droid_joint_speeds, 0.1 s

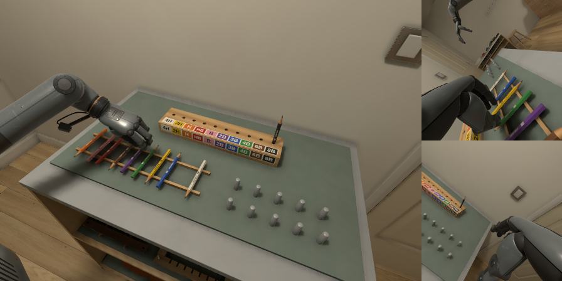R joints 51 92 -31 119 92 -66 22, 565 -279 333, 0 1 -100, 92 38 0, 96, tips 17 -13 122, 29 106 123, 6 107 125, -18 107 121. L joints -18 44 20 123 92 -73 -70, 437 331 87, 34 -15 -93, -28 92 -26, 20, tips 17 -29 124, 25 -65 124, 6 -65 125, -13 -40 67. Torso joints 643. Base. Camera 209 -131 562, 56 46 -69, 66 -75 4

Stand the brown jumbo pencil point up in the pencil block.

[0.00, -0.01, 0.00, -0.01, 0.00, 0.00, 0.00, 0.00, 0.000, 0.000, 0.000, 0.000, 0.000, 0.000, 0.000, 0.000, 0.000, 0.000, 0.000, 0.000, -0.25, 0.02, 0.34, -0.18, 0.30, -0.29, -0.10, 0.79, 0.000, 0.000, 0.000, 0.000, 0.000, 0.000, 0.000, 0.000, 0.000, 0.000, 0.000, 0.000, 0.000, 0.000, 0.000, 0.00]
